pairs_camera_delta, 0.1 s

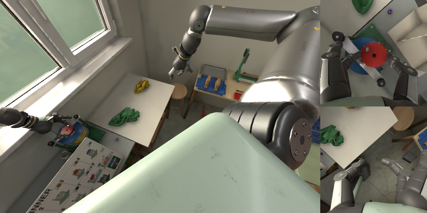R 98 -192 658, -14 35 93, 85 -45 29, 37, tips 0 -28 145, 23 102 129, 0 26 146, -23 102 129. L -557 138 631, 27 42 87, 42 76 -50, 57, tips 0 39 145, 23 -78 145, 0 -35 146, -23 -79 145. Base. Camera 837, 0 -55 -84

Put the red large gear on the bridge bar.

R: position x=+0 y=+0 z=+0 grip=-1 thumb thumb_x=+0 thumb_y=+0 thumb_z=+0 index index_x=+0 index_y=+0 index_z=+0 middle middle_x=+0 middle_y=+0 middle_z=+0 ring ring_x=+0 ring_y=-1 ring_z=+0 | L: position x=+0 y=+3 z=+4 grip=-14 thumb thumb_x=+0 thumb_y=-13 thumb_z=-2 index index_x=+0 index_y=+0 index_z=+0 middle middle_x=+0 middle_y=+19 middle_z=-4 ring ring_x=+0 ring_y=+1 ring_z=+0 | base forward=+0 left=+0 turn_left=+0.0
